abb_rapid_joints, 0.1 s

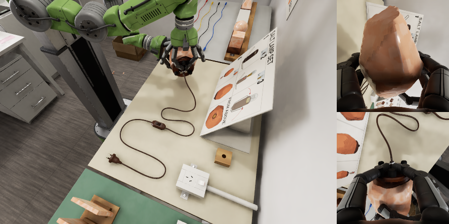R joints -20 7 57 50 118 148 -65, 541 -37 177, 2 -2 -100, -91 -42 -1, 3, tips 18 -13 146, 18 6 145, -18 84 142, -18 -85 142. L joints -43 -22 15 102 96 55 61, 520 28 165, 98 3 -20, 20 7 98, 90, tips 19 52 147, 18 -53 146, -18 -60 146, -18 55 149. Torso joints 816. Base. Camera 703 -540 590, -25 52 -82, 92 38 -4
T_ROB_R: MoveAbsJ [-20.0,6.9,56.6,50.1,118.5,147.7,-65.2], vmax, fine, tool0;
T_ROB_R: g_MoveTo 2.6;
T_ROB_R: Set_thumb [18.5,-12.9,146.3];
T_ROB_R: Set_index [18.4,5.7,144.7];
T_ROB_R: Set_middle [-18.4,84.3,141.5];
T_ROB_R: Set_ring [-18.4,-84.6,141.5];
T_ROB_L: MoveAbsJ [-42.8,-22.1,15.1,102.1,96.2,54.9,60.8], vmax, fine, tool0;
T_ROB_L: g_MoveTo 89.6;
T_ROB_L: Set_thumb [19.1,52.4,147.2];
T_ROB_L: Set_index [18.4,-53.1,145.7];
T_ROB_L: Set_middle [-18.4,-60.1,146.3];
T_ROB_L: Set_ring [-18.4,54.7,148.5];
Set_torso [815.9];
Set_base [0.0,0.0,0.0];

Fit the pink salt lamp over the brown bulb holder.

T_ROB_R: MoveAbsJ [-17.6,7.4,56.2,49.7,121.8,148.5,-67.2], vmax, fine, tool0;
T_ROB_R: g_MoveTo 12.5;
T_ROB_R: Set_thumb [18.5,-12.5,146.2];
T_ROB_R: Set_index [18.4,16.7,146.7];
T_ROB_R: Set_middle [-18.4,84.1,142.1];
T_ROB_R: Set_ring [-18.4,-84.7,141.5];
T_ROB_L: MoveAbsJ [-43.0,-22.3,15.4,102.6,96.5,55.3,60.2], vmax, fine, tool0;
T_ROB_L: g_MoveTo 74.6;
T_ROB_L: Set_thumb [18.5,26.9,146.0];
T_ROB_L: Set_index [18.4,-8.4,140.2];
T_ROB_L: Set_middle [-18.4,-8.9,141.0];
T_ROB_L: Set_ring [-18.4,12.4,143.3];
